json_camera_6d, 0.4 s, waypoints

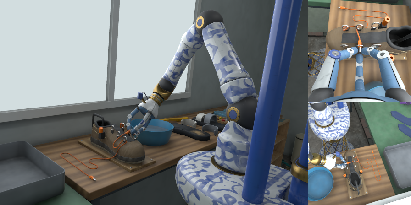R -86 114 1050, -57 76 -32, -43 6 90, 8, tips 0 -14 146, 10 7 145, -9 5 144. Base. Camera 431, 9 -97 -20
{"arm": {"position": [-0.086, 0.114, 1.050], "rotation": [-0.700, -0.652, -0.291, -0.432, 0.062, 0.900], "gripper": 0.008, "thumb": [0.000, -0.014, 0.146], "index": [0.010, 0.007, 0.145], "middle": [-0.009, 0.005, 0.144]}, "base": [0.000, 0.000, 0.000]}

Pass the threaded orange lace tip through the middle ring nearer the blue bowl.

{"arm": {"position": [-0.087, 0.113, 1.049], "rotation": [-0.701, -0.651, -0.290, -0.432, 0.063, 0.900], "gripper": 0.004, "thumb": [0.000, -0.011, 0.146], "index": [0.010, 0.005, 0.146], "middle": [-0.008, 0.004, 0.146]}, "base": [0.000, 0.000, 0.000]}
